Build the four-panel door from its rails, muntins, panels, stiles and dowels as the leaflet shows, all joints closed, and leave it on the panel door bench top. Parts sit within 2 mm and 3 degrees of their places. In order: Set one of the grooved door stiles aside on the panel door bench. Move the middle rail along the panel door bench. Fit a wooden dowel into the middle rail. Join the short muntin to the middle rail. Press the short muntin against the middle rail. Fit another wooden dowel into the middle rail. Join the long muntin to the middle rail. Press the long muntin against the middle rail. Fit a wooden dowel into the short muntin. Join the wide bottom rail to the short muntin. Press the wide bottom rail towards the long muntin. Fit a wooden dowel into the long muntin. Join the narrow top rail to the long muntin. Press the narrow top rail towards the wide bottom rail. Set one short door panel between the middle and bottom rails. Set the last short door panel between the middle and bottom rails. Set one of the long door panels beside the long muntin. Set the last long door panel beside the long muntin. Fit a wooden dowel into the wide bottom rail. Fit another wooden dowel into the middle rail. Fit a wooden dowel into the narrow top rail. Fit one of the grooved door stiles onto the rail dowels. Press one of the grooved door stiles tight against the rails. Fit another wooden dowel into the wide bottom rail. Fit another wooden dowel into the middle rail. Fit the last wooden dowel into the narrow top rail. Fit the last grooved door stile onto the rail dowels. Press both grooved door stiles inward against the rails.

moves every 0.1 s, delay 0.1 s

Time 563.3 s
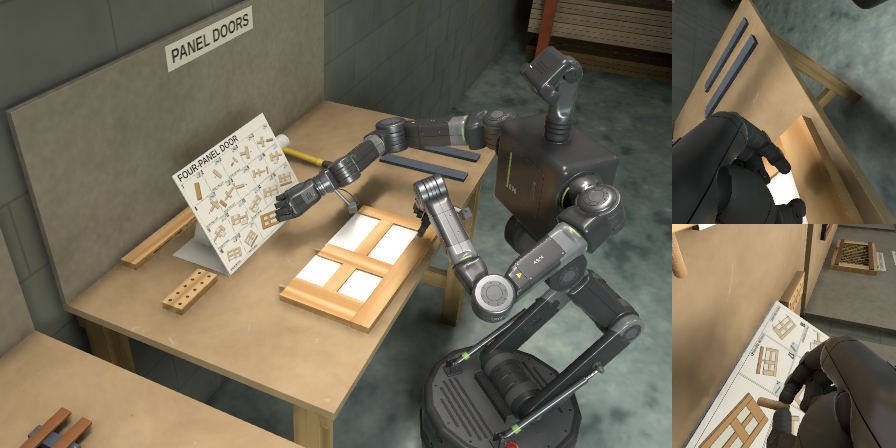C534 R464754632427559535457500410000t518535606i519554608m507543568r490541560l479540555e547728705 L564757621476596512457500410014t515474624i515432625m506457574r490460566l478461560e593744534

R515499512493501488500
R518499514492501485500
R521499516491501483500
R521498516491500483500
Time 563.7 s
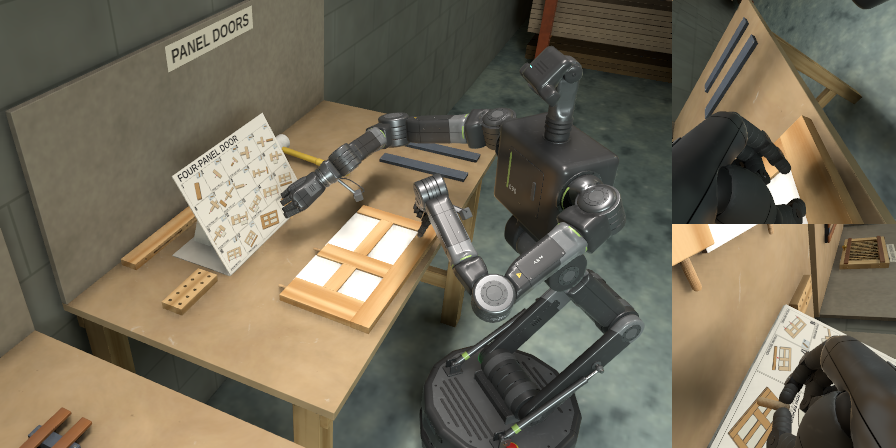C534 R470755637439573530456500410000t518535606i519554608m507543568r490541560l479540555e548726710 L564757621476596512457500410014t515474624i515432625m506457574r490460566l478461560e593744534

R521497516490500482500
R520497516490501482500
R520497517491501482500t501503499i501496498r499501499
R521498516491501482500t501504499m500501499l500500499
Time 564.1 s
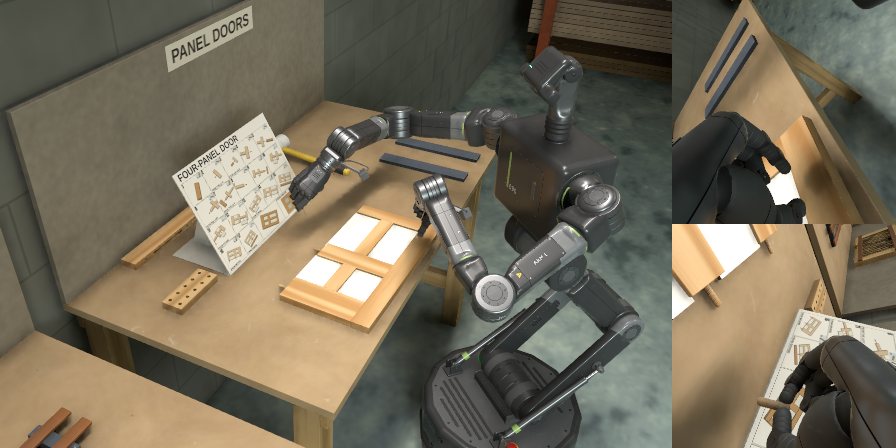C534 R479755643459589519455499411000t518535606i519554608m507543568r490541560l479540555e552723718 L564757621476596512457500410014t515474624i515432625m506457574r490460566l478461560e593744534

R521498516490500482500i501495497m500501498r500501498
R520498517490501482500i501496498l500501498
R520498517491501482500i501496497
R520498516491500482500i501496498m500500499
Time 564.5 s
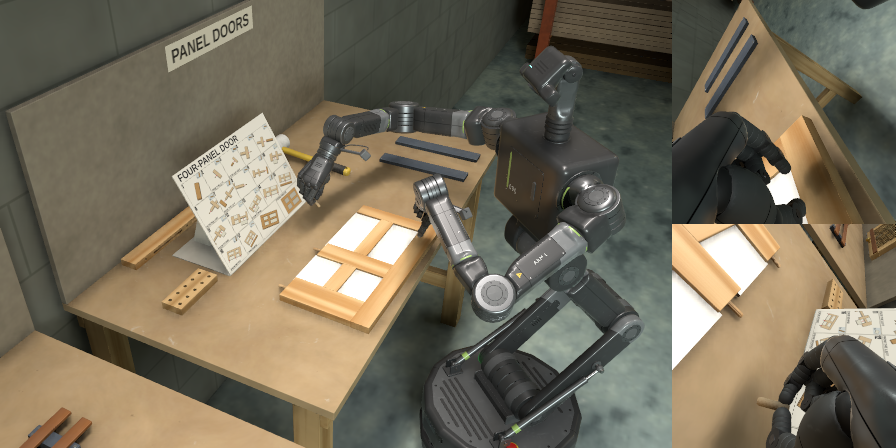C534 R489755651486599506454499411000t518535607i519553608m507544566r490542558l479541553e557722725 L564757621476596512457500410014t515474624i515432625m506457574r490460566l478461560e594744534

R520498516491500482500t501503499i500497499
R520499517491501482500m500500501r500500501l500499501
R521501517490501482500i500497498
R520502517490501482500m500500502r500499502l500499502
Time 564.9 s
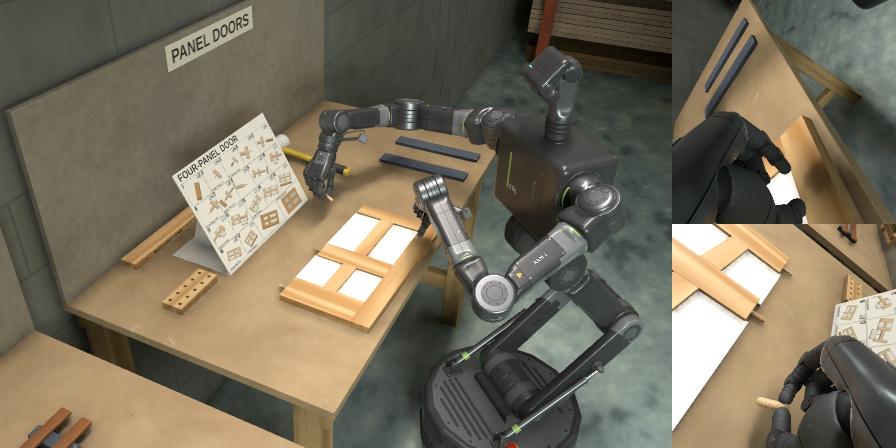C534 R498755658512599492453499412000t518535607i519554609m507544566r490542559l478540553e561722730 L564757621476596512457500410014t515474624i515432625m506457574r490460566l478461560e594744534

R520505516491500482500
R520509516491500482500e510501509
R520513516491501483500
R520515516491501483500
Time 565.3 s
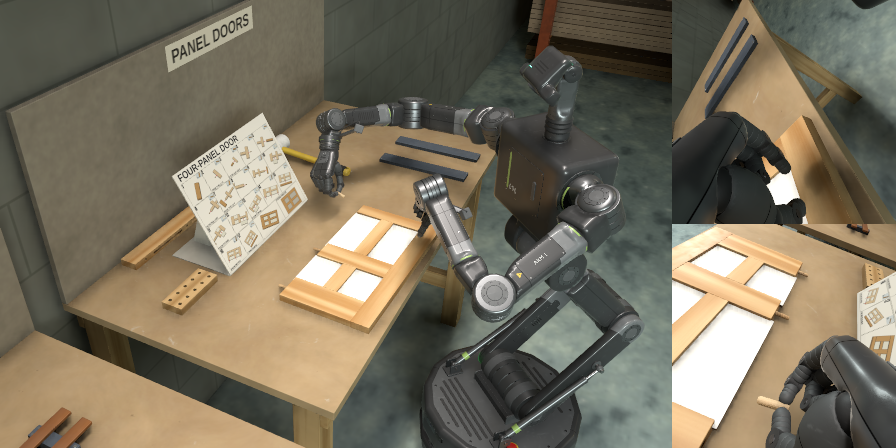C534 R505758663533593481452499412000t518535607i519554608m507544567r490541560l478540555e564722733 L564757621476596512457500410014t515474624i515432625m506457574r490460566l478461560e594744534

R518518512493500486500
R516521509494500489500
R513525504497500493500
R510525499499500497500
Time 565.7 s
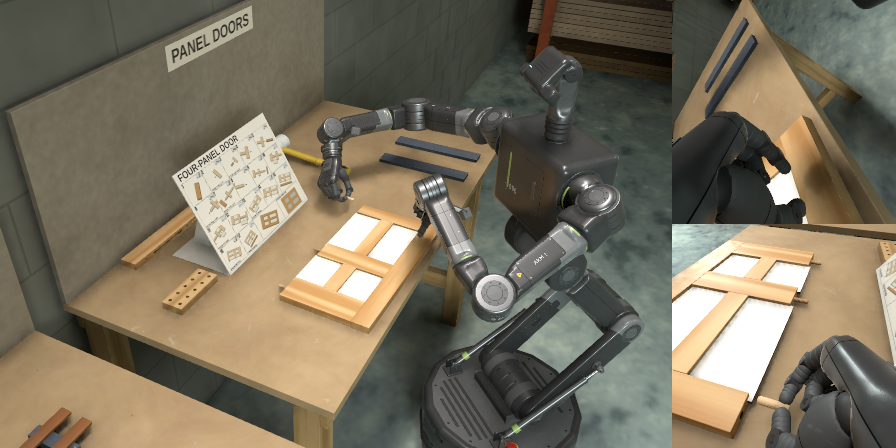C534 R512766668549582472451500413000t518535607i519554608m507544567r490541560l478540555e568725736 L564757621476596512457500410014t515474624i515432625m506457574r490460566l478461560e594744534

R507521497500500499500
R505515497
R503508498
hold
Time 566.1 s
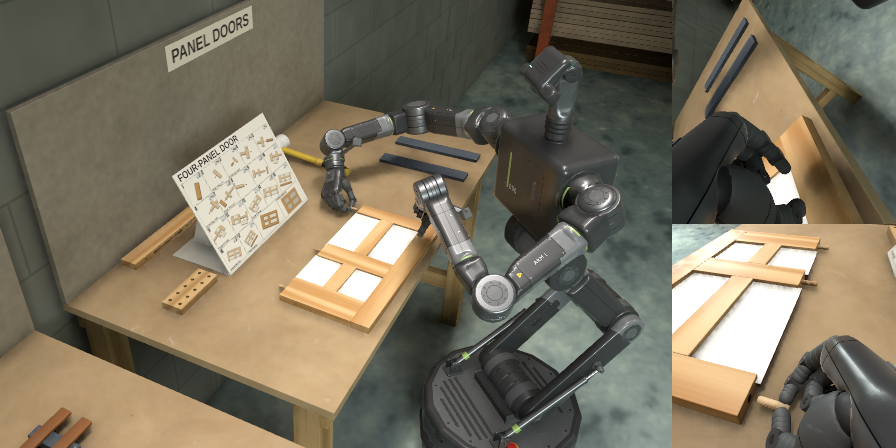C534 R515774667551581472451500413000t518535607i519554608m507544567r490541560l478540555e569727736 L564757621476596512457500410014t515474624i515432625m506457574r490460566l478461560e594744534

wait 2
R502499499
R504499498500499501500
R504498497
R504498497500499501500
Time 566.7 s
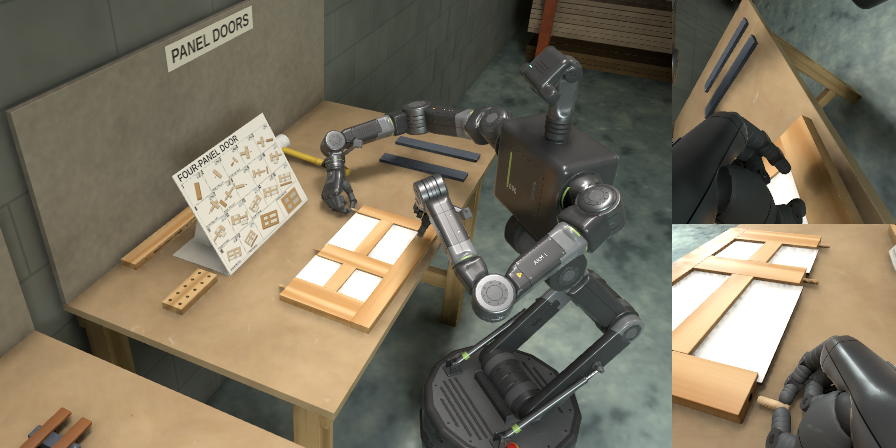C534 R515774667551582472452500412000t518535607i519554608m507544567r490541560l478540555e569728736 L564757621476596512457500410014t515474624i515432625m506457574r490460566l478461560e594744534

R504498498
R504498498
R504498498
R504499498
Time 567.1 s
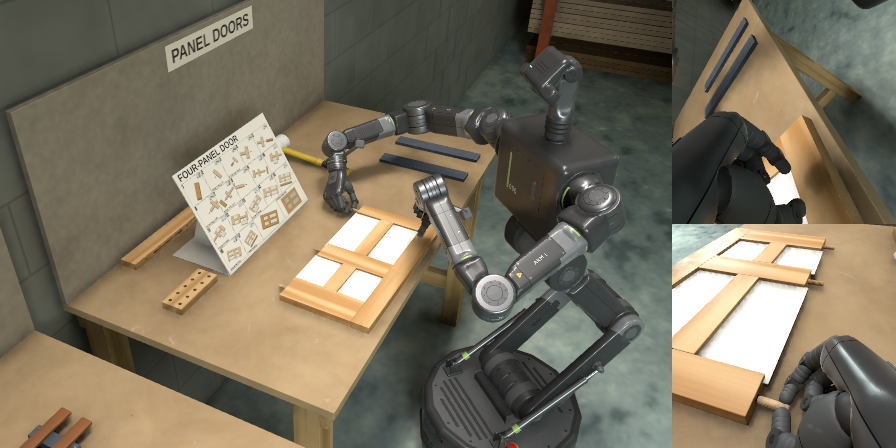C534 R517774666550582473453500412000t518535607i519553608m507544567r490541560l478540555e570727737 L564757621476596512457500410014t515474624i515432625m506457574r490460566l478461560e594744534

R504499498
R504499497
hold
R503499499
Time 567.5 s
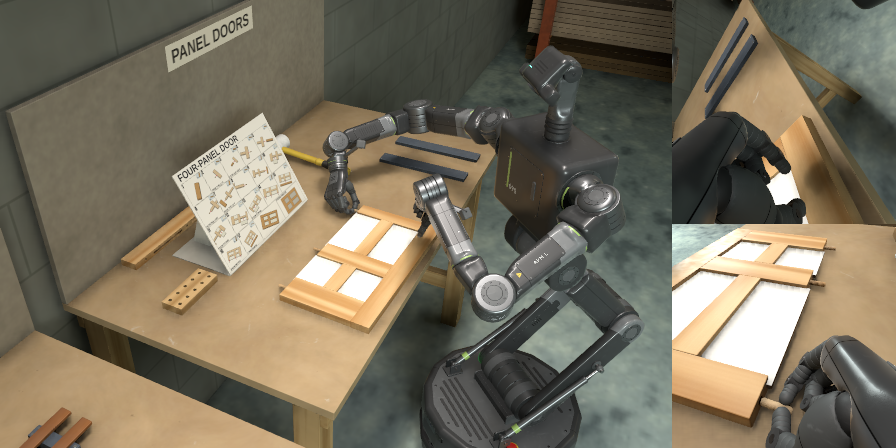C534 R517774666550582473453500412000t518536607i519553608m507544567r490541560l478540555e570727737 L564757621476596512457500410014t515474624i515432625m506457574r490460566l478461560e594744534

hold
Rt500503498
Rr500500499
Rt500502499i500499499
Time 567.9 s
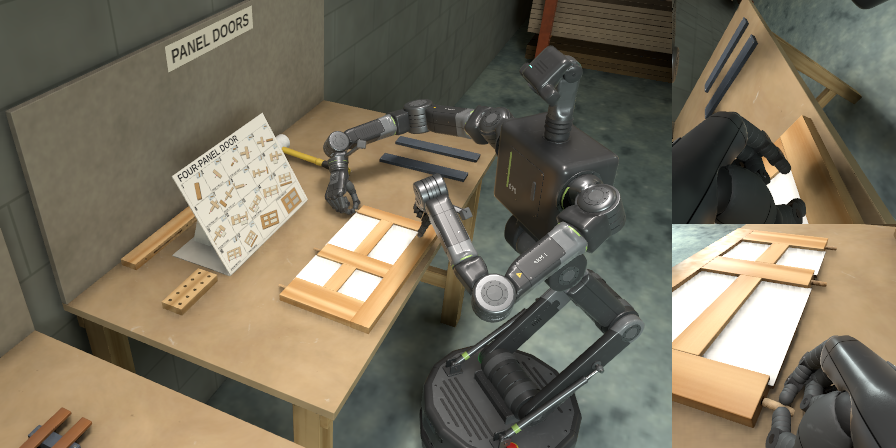C534 R518774666550582473453500412000t518536607i519553608m507544567r490541560l478540555e570727737 L564757621476596512457500410014t515474624i515432625m506457574r490460566l478461560e594744534

Rt500500501i500499500r500500501
Rt500499500i500501500r500500501
Rt500498500i500502500
Rt500497501i499503500
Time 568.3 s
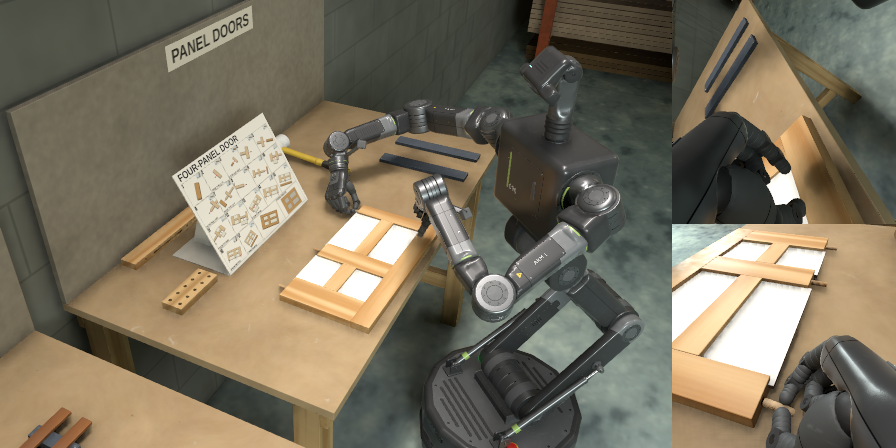C534 R518774666550582473453500412000t518535607i519554608m507544567r490541561l478540555e570727737 L564757621476596512457500410014t515474624i515432625m506457574r490460566l478461560e594744534

Rt500496501i499505500m500500501
Rt500492500i499511500m500500502r500500502l500500502
Rt500492500i499511499r500499503l501499503
R501498499t499495500m499499505r500499504l501499504
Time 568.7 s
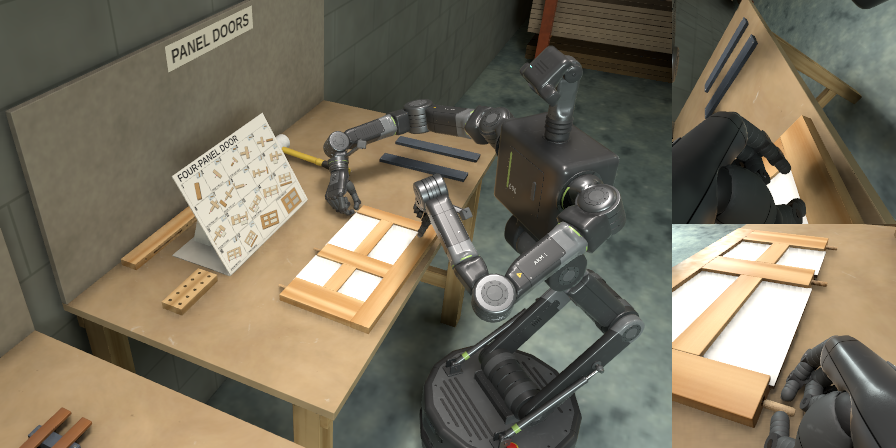C534 R518774666550582473453500412007t518531607i518560608m507544568r490541561l478540555e570727737 L564757621476596512457500410014t515474624i515432625m506457574r490460566l478461560e594744534

Rt499499500r500500502
Ri500501500m500500504r500500502
Rm500500502l500500501
hold
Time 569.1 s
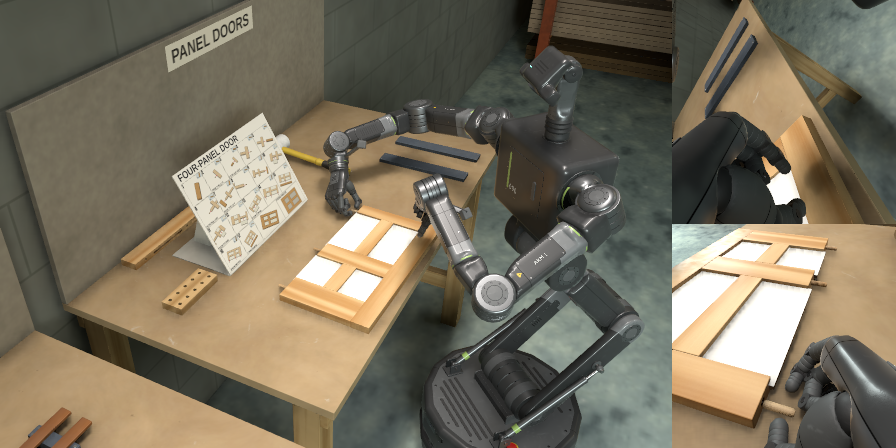C534 R518774666550582473453500412014t517526607i518568607m506543574r491540566l479539560e570727737 L564757621476596512457500410014t515474624i515432625m506457574r490460566l478461560e594744534

hold
R501499500
R500500500
R499500501
R499500501
R499501500
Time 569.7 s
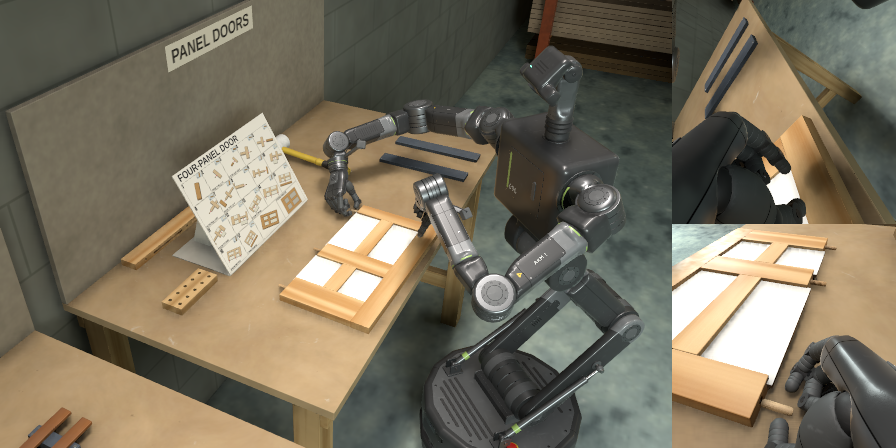C534 R517774666550582473453500412014t517526607i518568607m506543574r491540566l479539560e570727737 L564757621476596512457500410014t515474624i515432625m506457574r490460566l478461560e594744534

R500501500r499500501
hold
Rt500500499
Rt500503499i500498500
Rt500505500i500496501
hold
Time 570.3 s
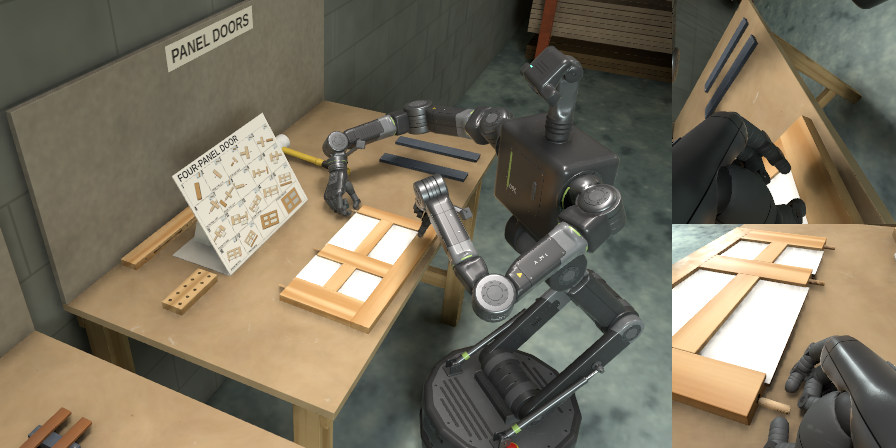C534 R517774666550582473453499412013t517528606i518567607m506543574r490540566l479539560e570727737 L564757621476596512457500410014t515474624i515432625m506457574r490460566l478461560e594744534

Ri500495500
Ri501495500
Rt500501500i501495500
Rt500502500i501495500
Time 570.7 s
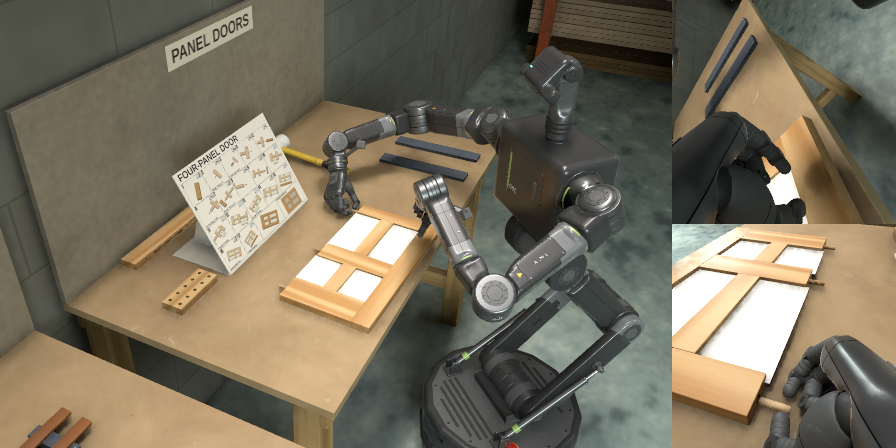C534 R517774666550582473453499412005t518532607i518561608m506543574r490540566l479539560e570727737 L564757621476596512457500410014t515474624i515432625m506457574r490460566l478461560e594744534

Rt500503500i500495500
Rt500503500i500495500
Rt500503500i500495500
Rt500503500i501495500
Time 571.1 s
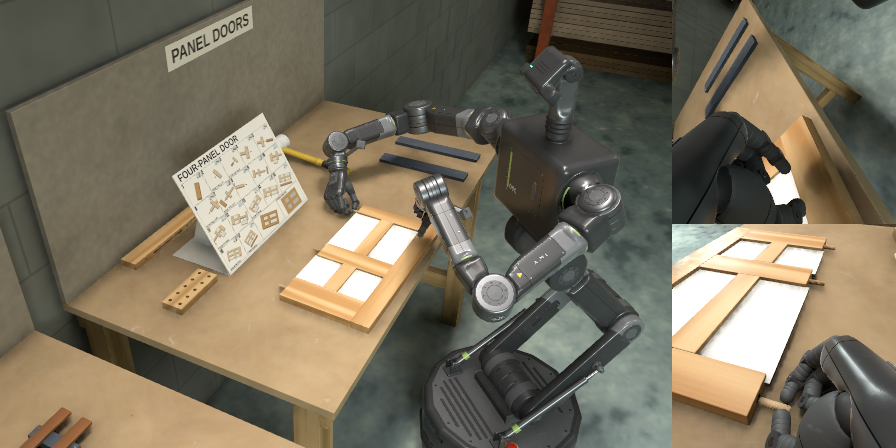C534 R517774666550582473453499412000t518534607i519556608m506543574r490540566l479539560e570727737 L564757621476596512457500410014t515474624i515432625m506457574r490460566l478461560e594744534

Rt500503499i501496499
Rt500500499i500498499
Rt500502498i500497497m500500498r500500498l500500498
R501500499m500500497r500500497
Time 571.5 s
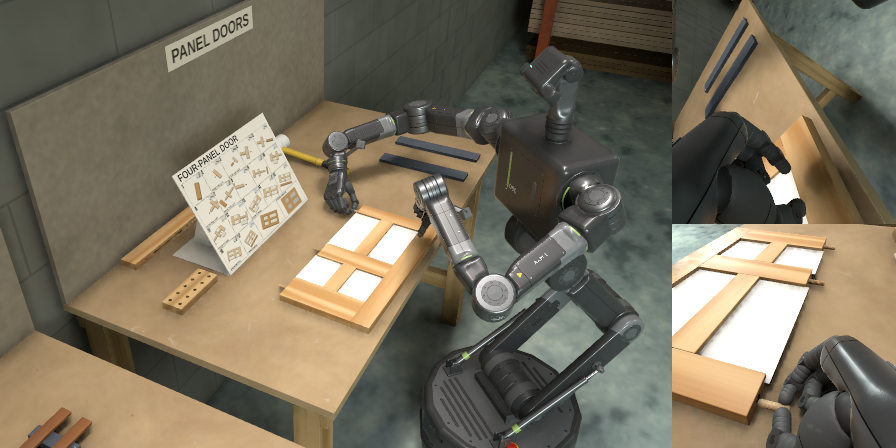C534 R517774666550582473453499412000t518535607i519553609m506543574r490540566l479539560e570727737 L564757621476596512457500410014t515474624i515432625m506457574r490460566l478461560e594744534

Rt501504498i501496498m500500497l501500497
R501498500m500500497r500500497
R500497500m500500497r500500497l501501497
R500496500t500504498m500500497
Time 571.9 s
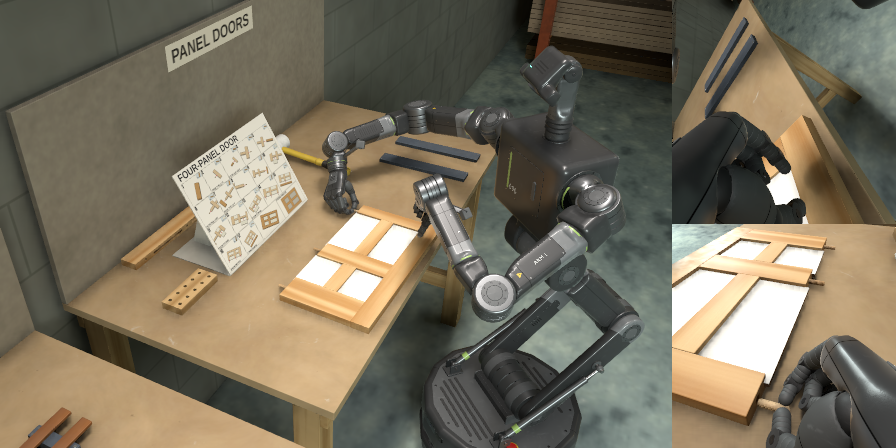C534 R516774666550582473453500412000t518535606i519553608m506543570r490540562l479539556e570727737 L564757621476596512457500410014t515474624i515432625m506457574r490460566l478461560e594744534

R499496500t500503499i500497498m500500497r500500497l500500498
R499496501m500501498r500501498l500501498
R498497501l500501499
hold
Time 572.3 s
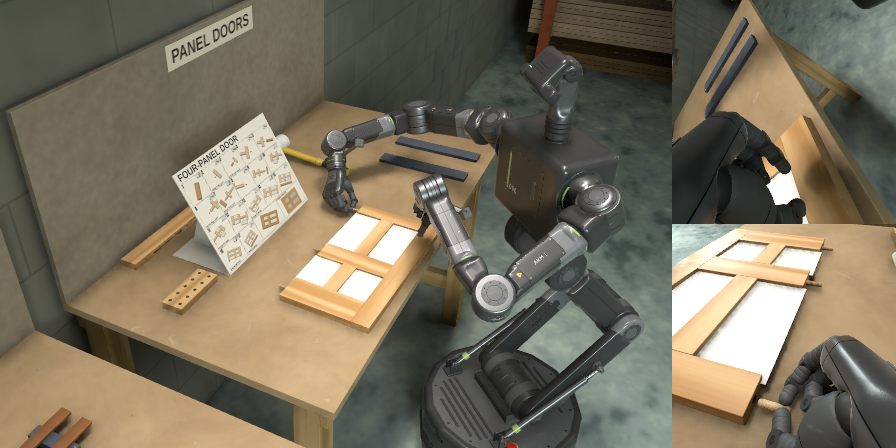C534 R516773667550582473453500412000t518535606i519553608m506544567r490540560l479540554e570727736 L564757621476596512457500410014t515474624i515432625m506457574r490460566l478461560e594744534

Rm500500501r500501501l500500501
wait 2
R502498499
R503498498
R503498498500501501500
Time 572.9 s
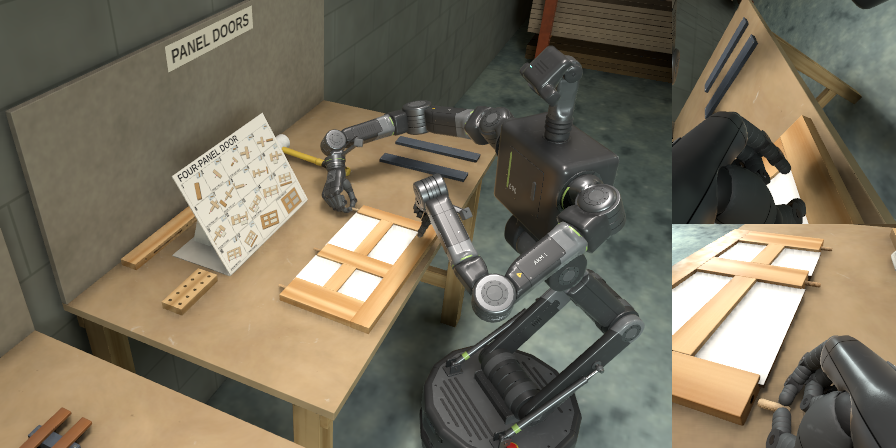C534 R515773667550582473453500412000t518535606i519553608m506544568r490541560l478541555e569727736 L564757621476596512457500410014t515474624i515432625m506457574r490460566l478461560e594744534

R503498498501501501500
R504498498
R504498497
R504499498
